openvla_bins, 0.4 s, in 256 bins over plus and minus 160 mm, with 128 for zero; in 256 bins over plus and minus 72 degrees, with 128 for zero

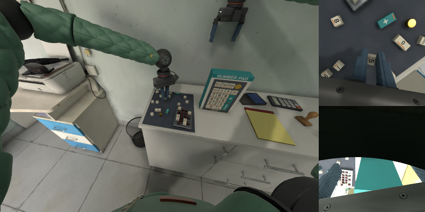R 328 -348 551, 0 71 70, 99 -8 8, 110. L 34 -55 627, 9 83 55, -90 31 -31, 15. Camera 467, 0 -71 -70

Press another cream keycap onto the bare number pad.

128 128 129 128 128 128 255 145 149 105 128 178 177 23
